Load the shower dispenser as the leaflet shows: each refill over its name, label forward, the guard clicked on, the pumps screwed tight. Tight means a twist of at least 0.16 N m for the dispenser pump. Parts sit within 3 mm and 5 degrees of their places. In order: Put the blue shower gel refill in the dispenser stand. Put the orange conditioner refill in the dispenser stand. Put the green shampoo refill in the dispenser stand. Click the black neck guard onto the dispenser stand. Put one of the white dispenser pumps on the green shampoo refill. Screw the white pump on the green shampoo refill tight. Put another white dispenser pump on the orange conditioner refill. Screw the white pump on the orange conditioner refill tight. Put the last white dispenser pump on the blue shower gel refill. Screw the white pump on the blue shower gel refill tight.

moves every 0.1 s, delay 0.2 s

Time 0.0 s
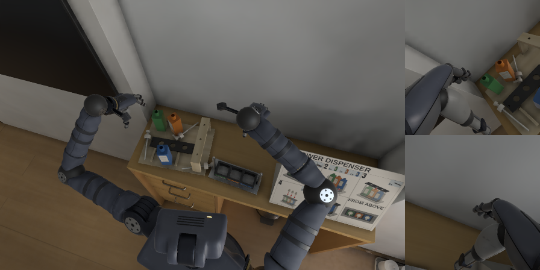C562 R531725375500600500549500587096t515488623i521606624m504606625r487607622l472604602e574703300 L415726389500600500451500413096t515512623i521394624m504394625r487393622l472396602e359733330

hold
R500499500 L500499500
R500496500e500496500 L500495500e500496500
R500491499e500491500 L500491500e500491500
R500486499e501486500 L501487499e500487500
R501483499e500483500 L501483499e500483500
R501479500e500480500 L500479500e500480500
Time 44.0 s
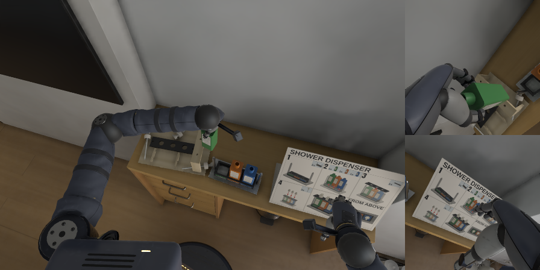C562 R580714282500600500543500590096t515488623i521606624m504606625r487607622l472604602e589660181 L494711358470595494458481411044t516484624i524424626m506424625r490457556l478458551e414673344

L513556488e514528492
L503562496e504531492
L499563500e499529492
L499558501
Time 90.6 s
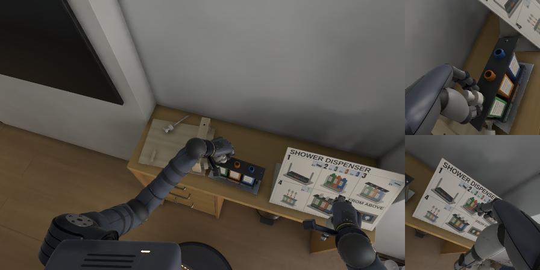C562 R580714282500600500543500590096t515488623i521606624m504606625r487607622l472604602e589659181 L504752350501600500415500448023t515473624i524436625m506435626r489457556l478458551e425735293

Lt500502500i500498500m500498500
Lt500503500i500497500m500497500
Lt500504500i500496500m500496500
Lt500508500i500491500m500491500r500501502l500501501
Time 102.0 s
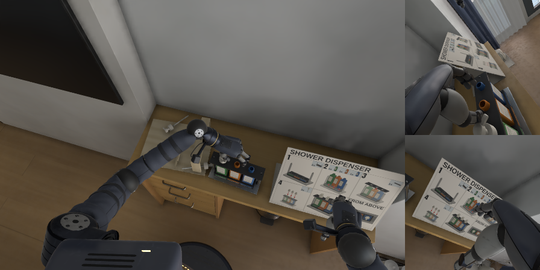C562 R580714282500600500543500590096t515488623i521606624m504606625r487607622l472604602e589659181 L514744343525597493407526527049t511484624i524420625m507419626r490460566l478461560e416721317

L482501516499498500500t503504500
L490501522499497500500t501506500
L500501524500497500500t500506500
L510500522500497500500t498505500
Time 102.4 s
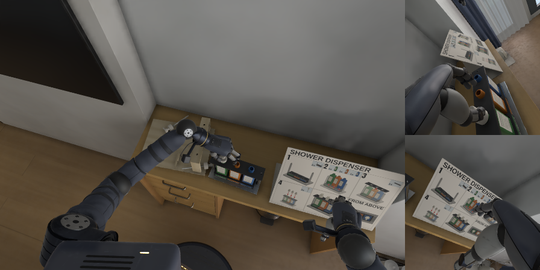C562 R580714282500600500543500590096t515488623i521606624m504606625r487607622l472604602e589659181 L506745346525597493406526524048t518483624i524420625m507419626r490460566l478461560e409723315

L518500515500497500500t497504500
L522500508501498500500t495503500
L522501497501498500500
L520500488501497499500t496498500
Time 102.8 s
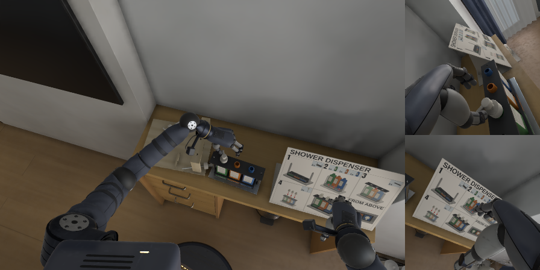C562 R580714282500600500543500590096t515488623i521606624m504606625r487607622l472604602e589659181 L511745354525597494405526520055t518490624i524420625m507419626r490460566l478461560e414720318

L512500480500497499500t497495500
L503500476500498500500t499494501e498513485
L492500478500498500500t502494501e491514483
L484501482500497500500t506497501e482512486
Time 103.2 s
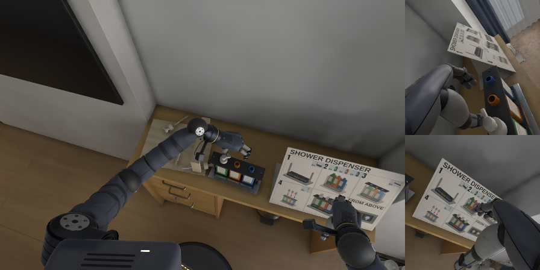C562 R580714282500600500543500590096t515488623i521606624m504606625r487607622l472604602e589659181 L517745349526597496405526516055t510490624i524420625m507419626r490460566l478461560e418721317

L477501492500497500500t507499500
L476501501499497500500t506501500
L479501512499497500500t504503500
L486501520500498500500t502505500
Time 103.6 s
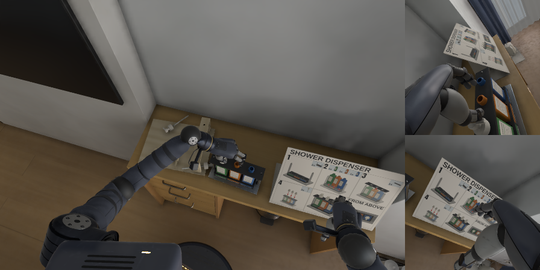C562 R580714282500600500543500590096t515488623i521606624m504606625r487607622l472604602e589659181 L510745343526597497404526513047t515482624i524420625m507419626r490460566l478461560e412726312

L496501524500498500500t500506500
L506501523500497500500t498505500
L515500518500497500500t496504500
L520500512501498500500t495503500
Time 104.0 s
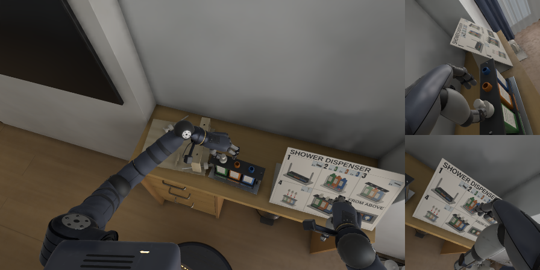C562 R580714282500600500543500590096t515488623i521606624m504606625r487607622l472604602e589659181 L506745351526597497404526509051t520486624i524420625m507419626r490460566l478461560e408724313

L522500501500498500500
L522500492500497500500t496498500
L516500483t497496500
L507500477501498499500t499494500
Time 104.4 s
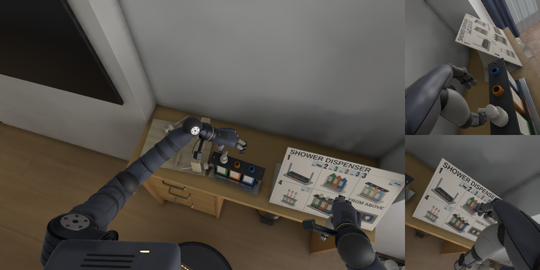C562 R580714282500600500543500590096t515488623i521606624m504606625r487607622l472604602e589659181 L513745355526597498404526506057t516492624i524420625m507419626r490460566l478461560e416723315

L496501477500497500500t501494500
L488499481500497500500t505496500
L491492490t506498500
L497486498499499501500t505501500
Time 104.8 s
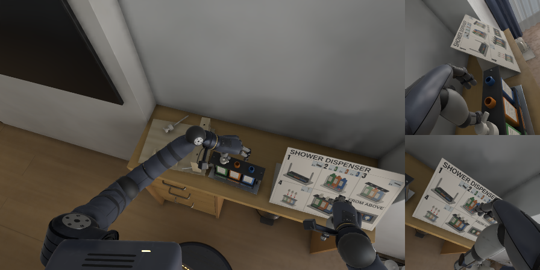C562 R580714282500600500543500590096t515488623i521606624m504606625r487607622l472604602e589659181 L516745346526597499403526502050t510485624i524420625m507419626r490460566l478461560e415725311

L492490506499498507500t503502500
L483500510499497514500t500502500
L477505512499497517500
L477505511499497517500
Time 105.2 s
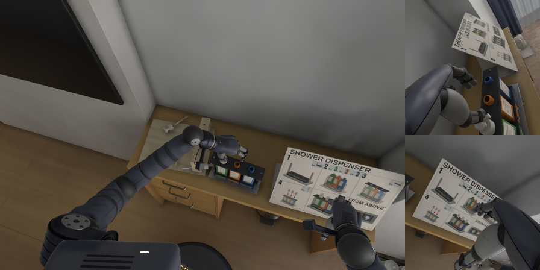C562 R580714282500600500543500590096t515488623i521606624m504606625r487607622l472604602e589659181 L512742346519598500402519499050t516485624i524420625m507419626r490460566l478461560e414725312

L485502506500498511500
L494500502500499504500t500501500
hold
hold
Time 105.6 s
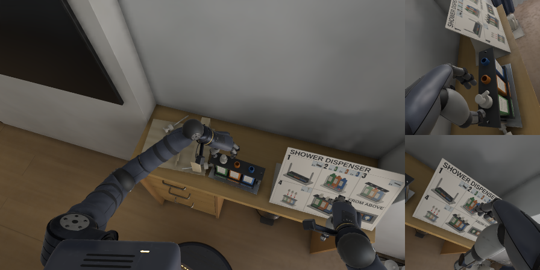C562 R580714282500600500543500590096t515488623i521606624m504606625r487607622l472604602e589659181 L504744350500600500400500496051t515486624i524420625m507419626r490460566l478461560e413721317

L501510500t500496500i500504500m500505499
L501519500t500495500i500505500
L500523499i500505500m500505500
L500521500t500496500i500505500m500504500
